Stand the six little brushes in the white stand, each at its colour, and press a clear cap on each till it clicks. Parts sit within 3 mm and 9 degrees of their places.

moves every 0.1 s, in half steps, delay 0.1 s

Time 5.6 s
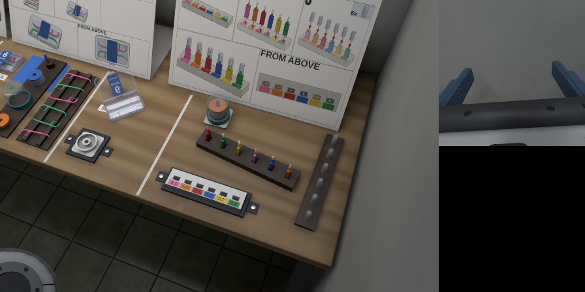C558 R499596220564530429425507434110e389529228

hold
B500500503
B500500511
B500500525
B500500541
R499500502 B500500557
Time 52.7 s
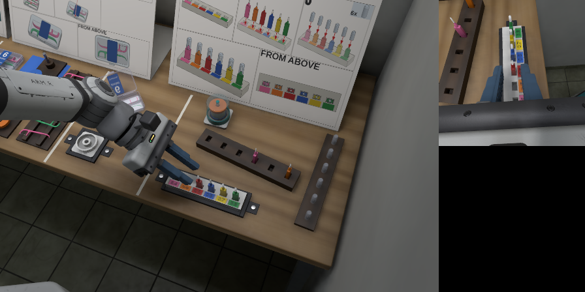C558 R485673341569569477468501405024e410567296

R539470505510468503500
R548480502508462503500
R552484502506460502500
R550488500502460502500
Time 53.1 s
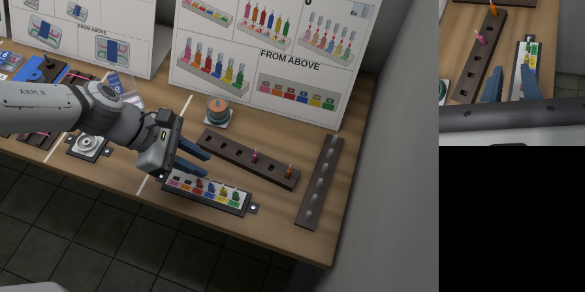C558 R495668342570571501495507400024e409565287

R550492500502460500500
R548494500500460500500
R546496500500460500500
R546496502498460500500
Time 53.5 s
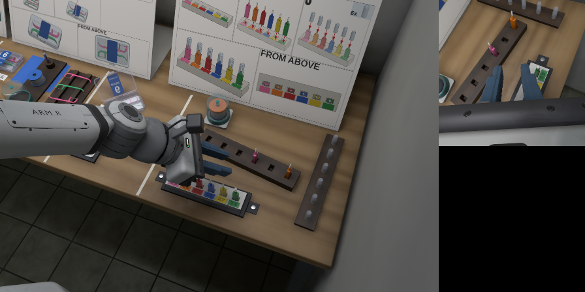C558 R503667342567572519520507402024e411565283

R546500500498462498500
R546500500498462498500
R544500498498460498500
R544500498498460498500
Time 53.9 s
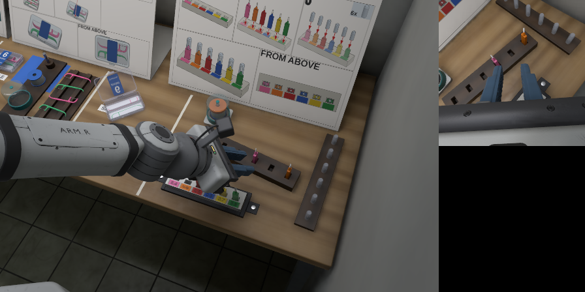C558 R512667342561571535546505411024e416566283

R542502499498460498500
R542502501498462496500
R542502501500462496500
R542504501500460496500
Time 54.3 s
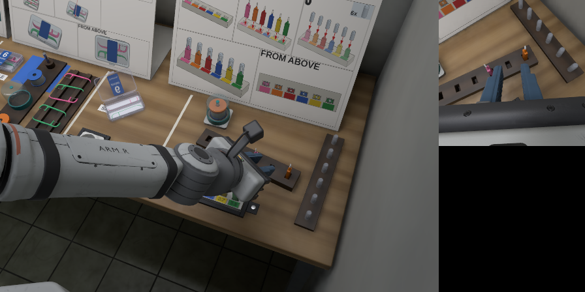C558 R521668342550571550568503427024e425568282

R542508499500460496500
R540510497500464494500
R536508497500468496500
R522506498500480498500
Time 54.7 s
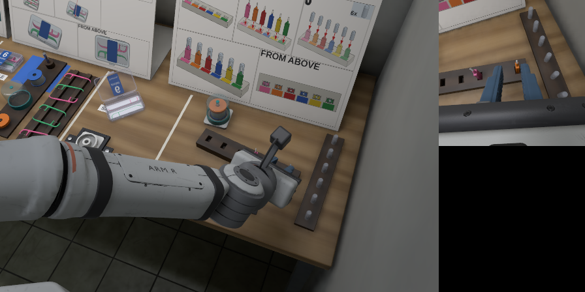C558 R529670341538570561585501447024e436572282

R510502499500492498500
hold
hold
hold
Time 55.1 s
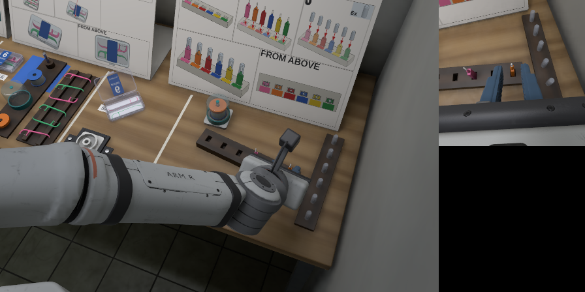C558 R530670341536569562587500450024e438573282

R503514508
R507528513
R512542519502500500500
R512544521
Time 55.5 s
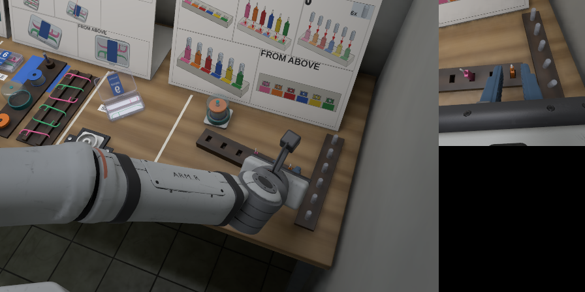C558 R532676344536569563587500450024e441575284

R509540517
R507530513
R502514506502500500500
R500504502
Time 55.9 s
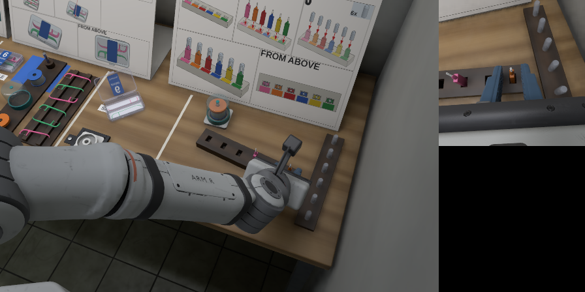C558 R533681347536568563587500450024e446578286

hold
R500500500500500500476
hold
hold
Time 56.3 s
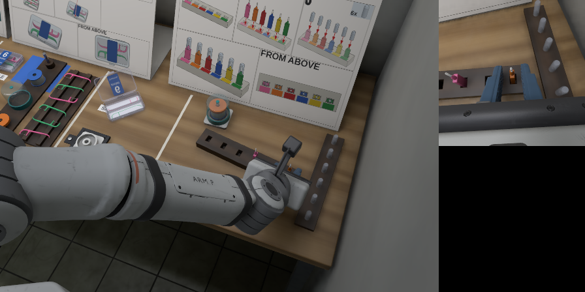C558 R533681347536568564587500450020e446579286

hold
hold
hold
hold
hold
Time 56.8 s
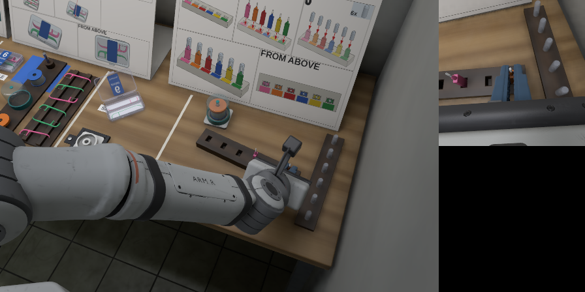C558 R533681347536568564587500450005e446579286

R500484500
R500468500
R500446498500506498500
R500434498500512498500
R488434499502524500500
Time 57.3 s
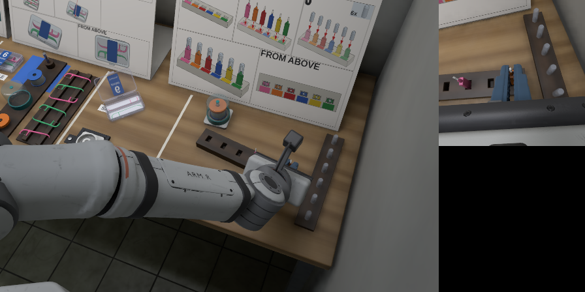C558 R533674346538568563585500448005e440575285

R474446502504534500500
R456468502504540504500
R446486502502540506500
R442498501503540508500
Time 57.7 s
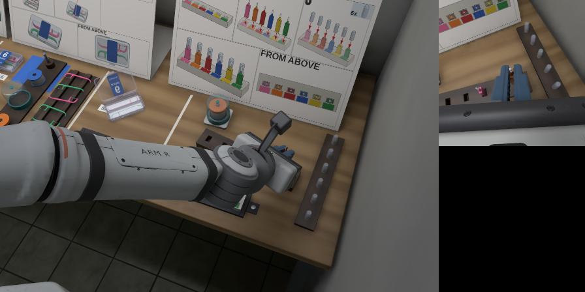C558 R527664346551567554571502429005e427569284

R440500501503540508500
R440502501503540508500
R438502503502540506500
R438504501502540506500
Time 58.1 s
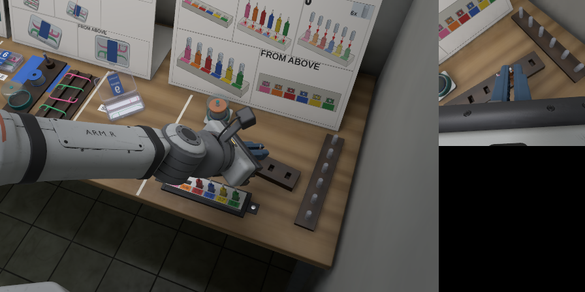C558 R515664346561569539548507413005e416566284

R436502499502540506500
R436502499502540504500
R434502501502540502500
R432502501502540502500
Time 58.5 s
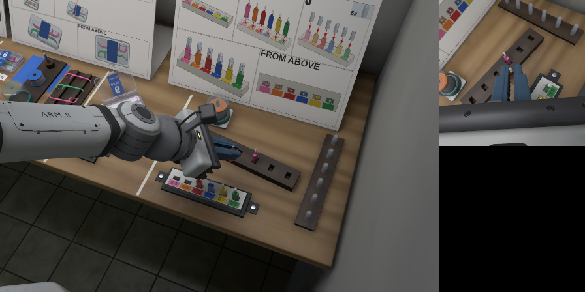C558 R500664346568570520518509402005e409564283

R430502502502540502500
R428508500500540502500
R428514498496540500500
R431524495492540501500
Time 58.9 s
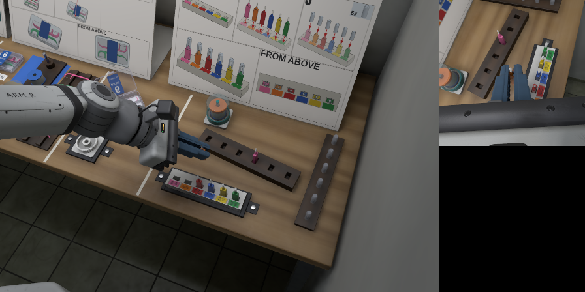C558 R486665346571570500490509401005e405564286

R435532493490540499500
R445536492486536499500
R457536489486528499500
R477524494490516501500
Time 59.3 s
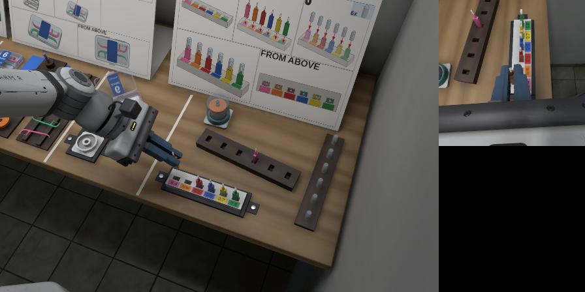C558 R475671345569569479468502405005e407567297

R492510497496508500500
R500500500500502500500
hold
hold
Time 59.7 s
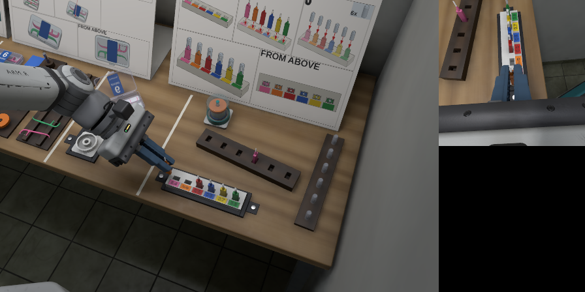C558 R473673344568568473463500407005e407568299

R521502490
R541504483
R549510480
R541512485
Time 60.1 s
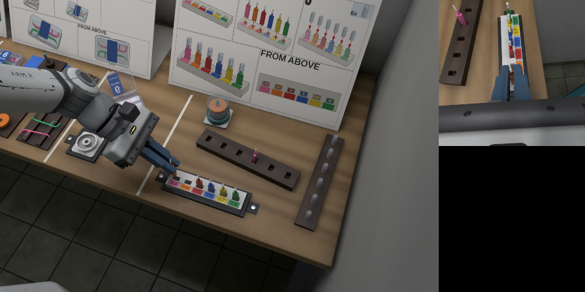C558 R478674342568568473463500407005e409568298

R523512492
R510512497
R500516500
R500520500
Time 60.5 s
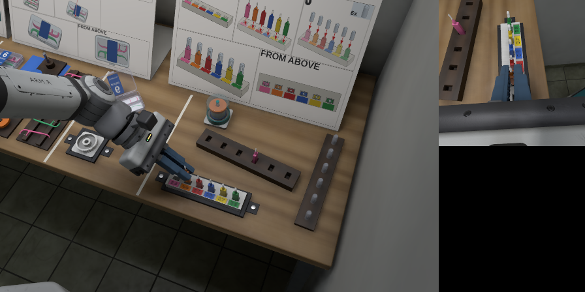C558 R482677340568568473464500407005e412569300

R500520500
R500518500
R500516500
R500512500
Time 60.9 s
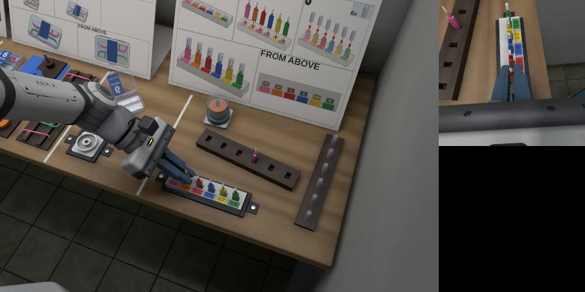C558 R482680340568568473464500407005e413570303

hold
hold
R500504500500500502510
R500502500500500502509
hold
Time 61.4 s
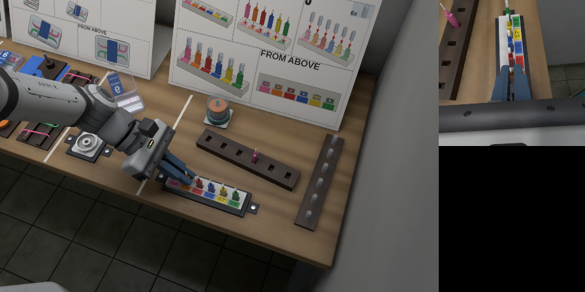C558 R483681340568568473464500407005e413570303

hold
R500498500
hold
hold
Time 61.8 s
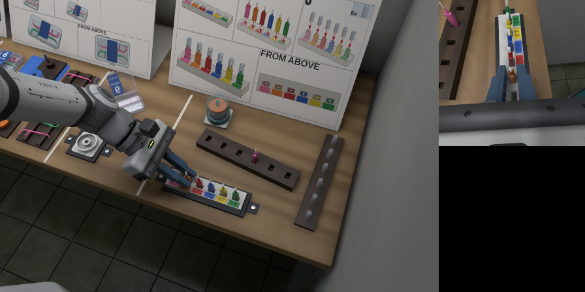C558 R482681340568568473464500407014e413570303

hold
hold
R484482505
R469462513500500500510
R471452516502494500500
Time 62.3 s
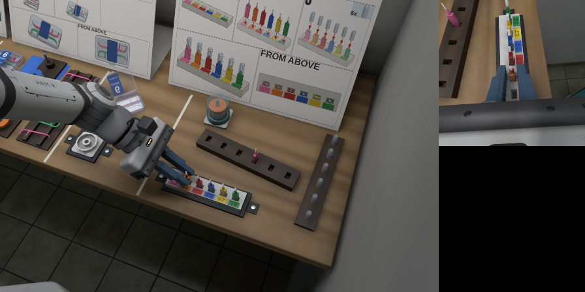C558 R480678342568568473464500407018e411569301

R487454515504488502500
R511464513506478504500
R527472510508468503500
R537480509508462503500
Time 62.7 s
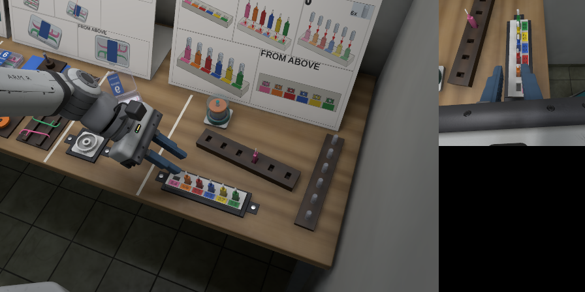C558 R481670345570571489481504402024e407566292

R537484509506460504500
R537488509504460502500
R539492509502460502500
R539494507500460500500
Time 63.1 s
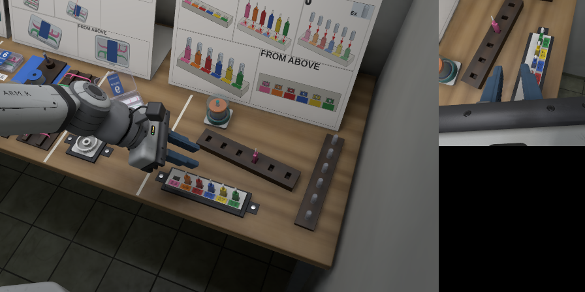C558 R489667347568572510508507401024e406564285

R537494507500460500500
R537496507498460500500
R537498507498460500500
R537500507498460498500
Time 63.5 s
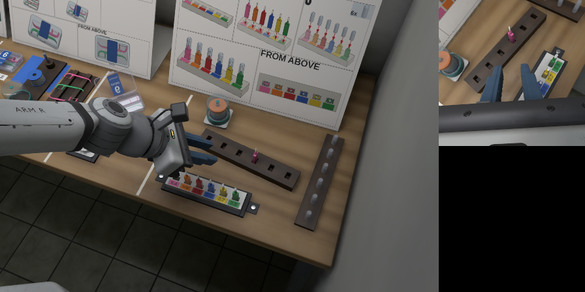C558 R496667348564572526532506406024e408564282

R535500507498460498500
R535500507498462498500
R535502507498462498500
R535502505498460496500
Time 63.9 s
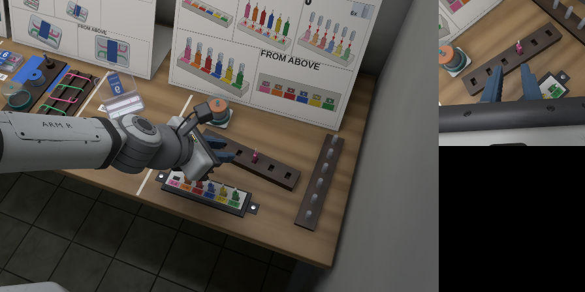C558 R503668350554572543560504420024e413565282

R535504505498460496500
R535504505498460496500
R535506505500462498500
R534506503500462496500
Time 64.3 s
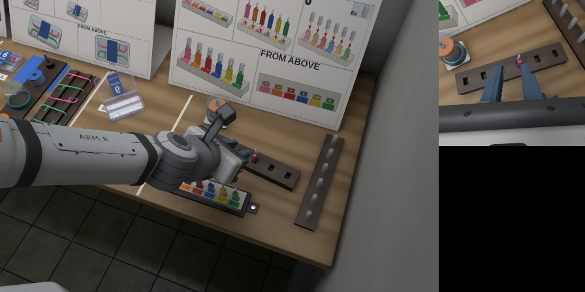C558 R509668351543571555577501437024e421567283

R530506504500466496500
R520504502500478498500
hold
R500500500
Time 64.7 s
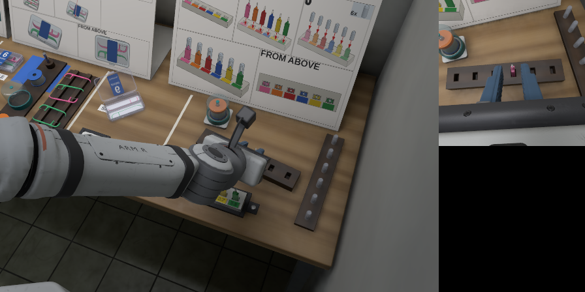C558 R514669351535571561587500450024e428569284

hold
hold
R504514506
R507530513498500500500
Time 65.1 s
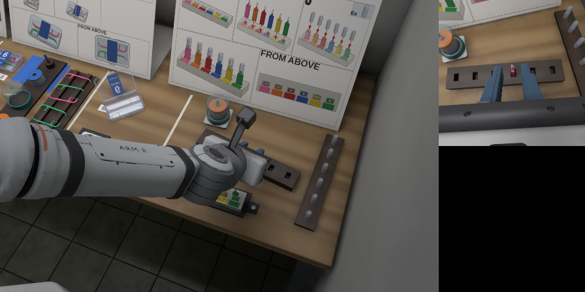C558 R514671352535571561587500450024e428570285

R510544519
R510546519498500500500
R509542515
R507530511
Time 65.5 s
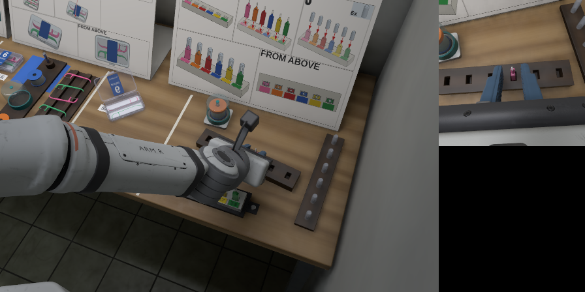C558 R516680355535572560587500450024e435573289

R502516506
hold
hold
R500500500500500500476
hold
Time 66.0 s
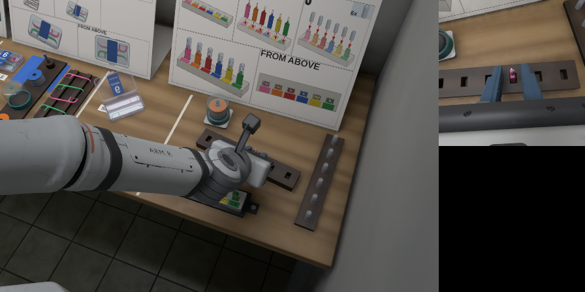C558 R516681356535572560587500450024e436574290

hold
hold
hold
hold
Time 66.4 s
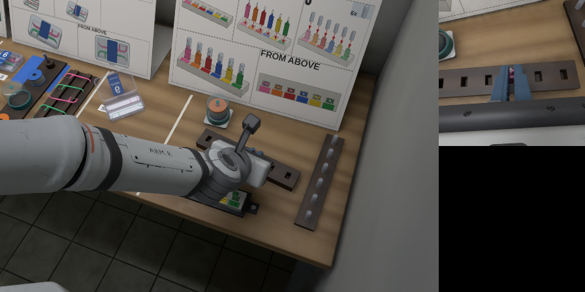C558 R516681356535572560587500450005e436574290

hold
hold
R500484500
R500468500500502500500
R500446500500506500500
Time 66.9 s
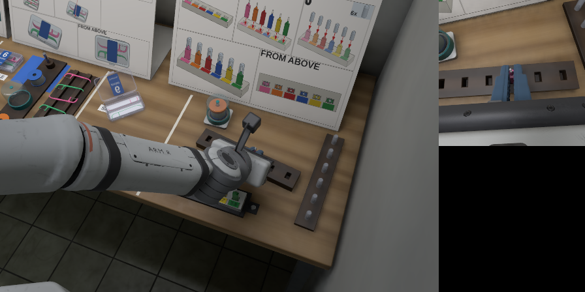C558 R516678356535572560586500450005e434573289

R500436500502510500500
R494438498504522498500
R484448497506532498500
R468466497506538500500
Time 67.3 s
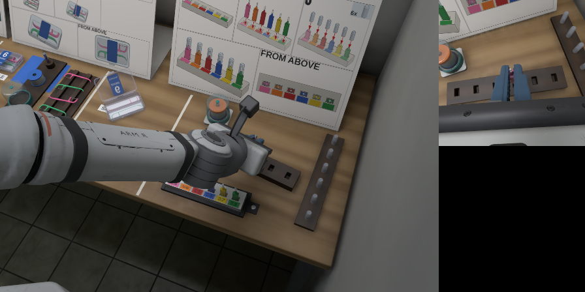C558 R515667356544570556579500438005e425569286

R456482496506540504500
R449494494504540506500
R447498494504540506500
R445500494504540506500
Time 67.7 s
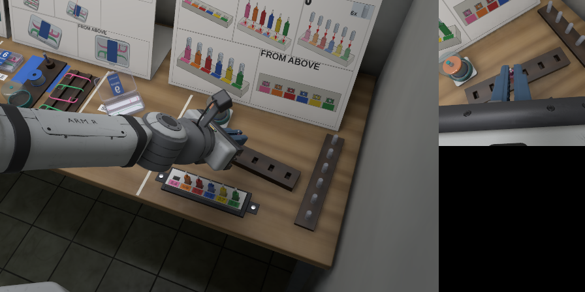C558 R505664355556570545558505419005e414565284

R445502494504540506500
R445502494504540506500
R445504494502540506500
R443504495502540506500
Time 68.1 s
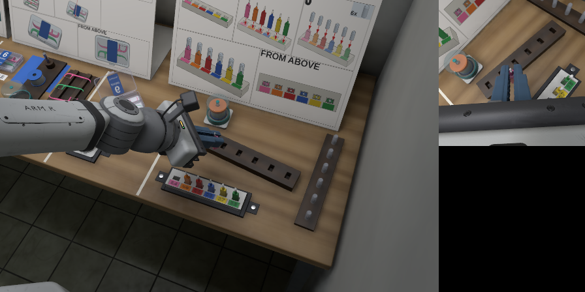C558 R494664353564571530533509406005e407564283

R443502495502540504500
R443502493502540504500
R443506491500540504500
R443512491498540504500
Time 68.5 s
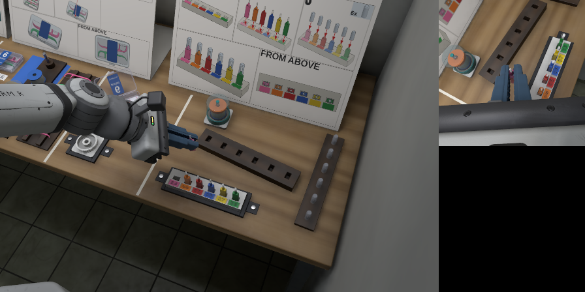C558 R481665351569572509502511401005e404564283

R443518489496540502500
R447524486492540503500
R451530484488540503500
R457534483486536503500
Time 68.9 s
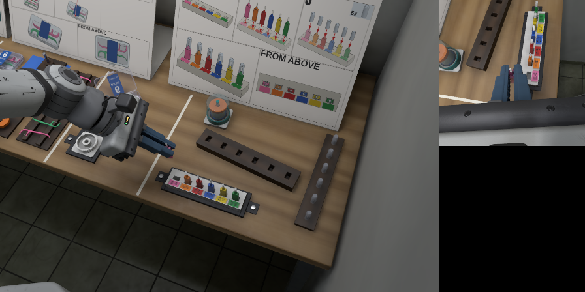C558 R472669349568573489478506403005e404565291

R465532485486532501500
R479520490492520501500
hold
hold
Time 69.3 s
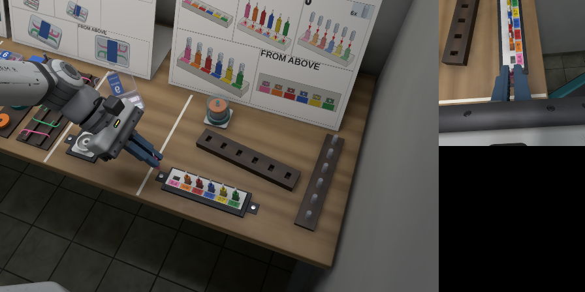C558 R467673347564572474463500407005e405567298

hold
hold
hold
R521500490
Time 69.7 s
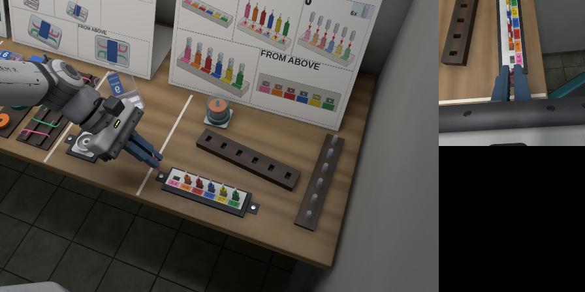C558 R467673347564572475463500407005e405567298

R541504483
R551508480
R541510485
R523512492
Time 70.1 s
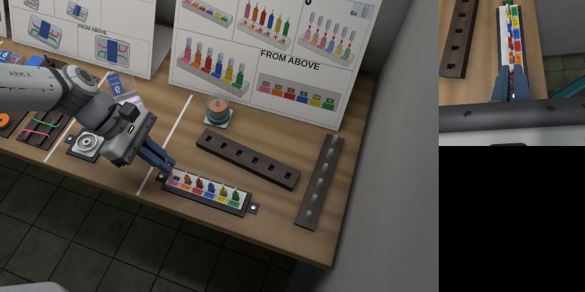C558 R475675343564572475463500407005e408568298

R508514497
R502516500
R500518500
R500520500
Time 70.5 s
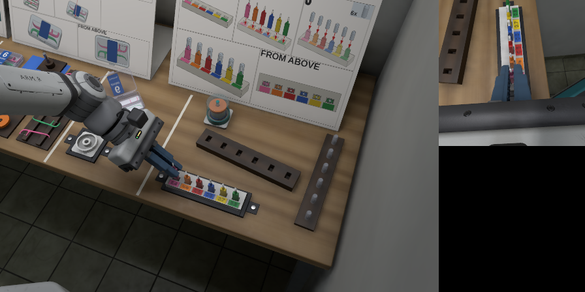C558 R476678343564572475463500407005e410568300

R500520500
R500516500
R500510500
R500504500
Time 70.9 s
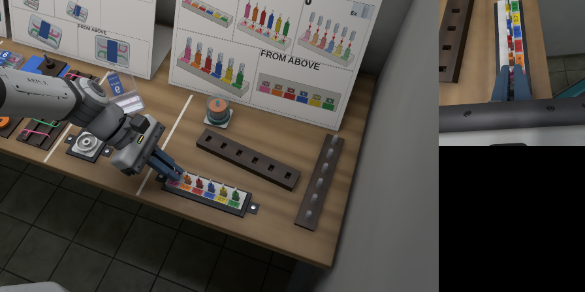C558 R476681343565572475463500407005e411569302

R500504500
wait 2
R500502500500500500510
R500500500500500500509
hold
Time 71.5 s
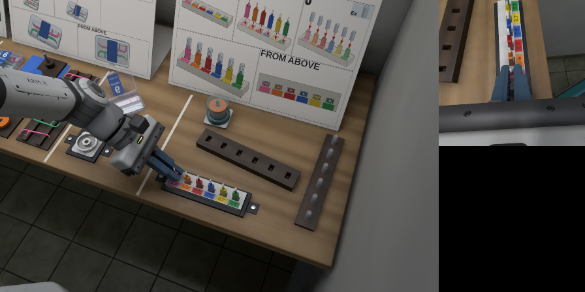C558 R476681343565572475463500407012e411569302

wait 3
R500500500
hold
hold
R482480505
R471460510500500500510
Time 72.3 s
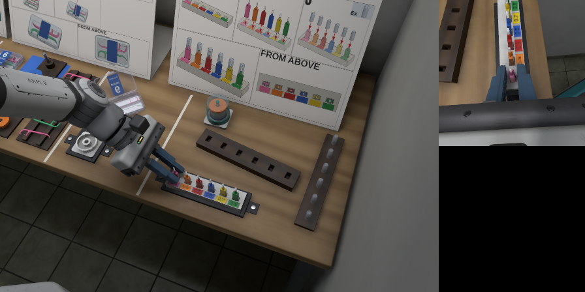C558 R476681343565572475463500407014e410569301

R485438507500498500500
R518432497
R561446479500496498500
R590470469498494498500
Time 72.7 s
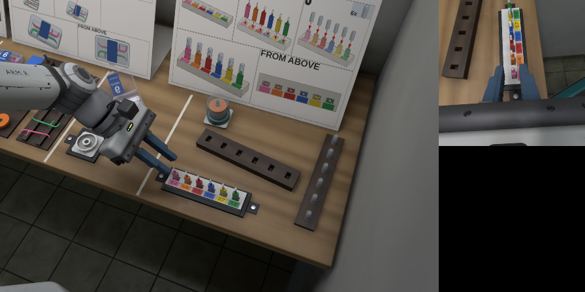C558 R478668343565572476465500406024e407566293

R609490463498492496500
R613496463498492496500
R613498461500490496500
R613500461500490496500
